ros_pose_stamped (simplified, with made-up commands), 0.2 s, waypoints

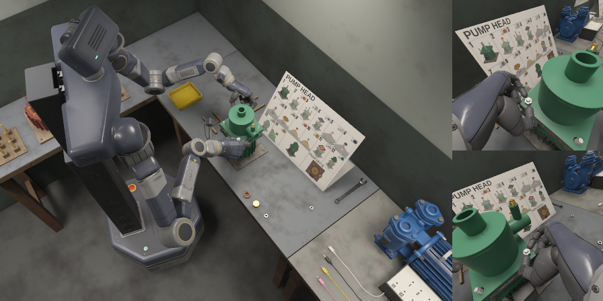R 457 -117 171, 45 59 -67, 80 -60 0, 6, tips 18 32 106, 18 62 107, 7 44 68, -10 41 60, -22 40 55. L 520 4 171, -15 -56 -82, -96 26 0, 10, tips 17 -29 106, 17 -65 108, 6 -44 74, -10 -40 66, -21 -39 59. Base. Camera 186 -903 1466, 14 50 -86, 95 -31 -3
right_pose: {position: {x: 0.4573, y: -0.1174, z: 0.1710}, orientation: {x: -0.818, y: -0.408, z: -0.363, w: 0.180}}
right_gripper: {position: 0.0057}
right_thumb: {thumb_x: 0.0182, thumb_y: 0.0319, thumb_z: 0.1057}
right_index: {index_x: 0.0181, index_y: 0.0616, index_z: 0.1066}
right_middle: {middle_x: 0.0068, middle_y: 0.0437, middle_z: 0.0684}
right_ring: {ring_x: -0.0096, ring_y: 0.0413, ring_z: 0.0603}
right_little: {little_x: -0.0215, little_y: 0.0402, little_z: 0.0551}
left_pose: {position: {x: 0.5197, y: 0.0043, z: 0.1707}, orientation: {x: 0.578, y: -0.758, z: 0.183, w: 0.241}}
left_gripper: {position: 0.0104}
left_thumb: {thumb_x: 0.0174, thumb_y: -0.0289, thumb_z: 0.1062}
left_index: {index_x: 0.0175, index_y: -0.0652, index_z: 0.1076}
left_middle: {middle_x: 0.0062, middle_y: -0.0436, middle_z: 0.0738}
left_ring: {ring_x: -0.0095, ring_y: -0.0401, ring_z: 0.0656}
left_little: {little_x: -0.0211, little_y: -0.0391, little_z: 0.0593}
base: {forward: 0.0000, left: 0.0000, turn_left: 0.000}

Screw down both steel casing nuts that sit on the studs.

right_pose: {position: {x: 0.4570, y: -0.1165, z: 0.1711}, orientation: {x: -0.825, y: -0.394, z: -0.365, w: 0.175}}
right_gripper: {position: 0.0000}
right_thumb: {thumb_x: 0.0192, thumb_y: 0.0472, thumb_z: 0.0986}
right_index: {index_x: 0.0206, index_y: 0.0477, index_z: 0.0999}
right_middle: {middle_x: 0.0066, middle_y: 0.0438, middle_z: 0.0652}
right_ring: {ring_x: -0.0102, ring_y: 0.0424, ring_z: 0.0580}
right_little: {little_x: -0.0210, little_y: 0.0408, little_z: 0.0539}
left_pose: {position: {x: 0.5198, y: 0.0045, z: 0.1706}, orientation: {x: 0.653, y: -0.695, z: 0.207, w: 0.220}}
left_gripper: {position: 0.0047}
left_thumb: {thumb_x: 0.0175, thumb_y: -0.0328, thumb_z: 0.1061}
left_index: {index_x: 0.0185, index_y: -0.0602, index_z: 0.1076}
left_middle: {middle_x: 0.0062, middle_y: -0.0437, middle_z: 0.0741}
left_ring: {ring_x: -0.0096, ring_y: -0.0402, ring_z: 0.0656}
left_little: {little_x: -0.0209, little_y: -0.0392, little_z: 0.0594}
base: {forward: 0.0003, left: -0.0001, turn_left: -0.001}
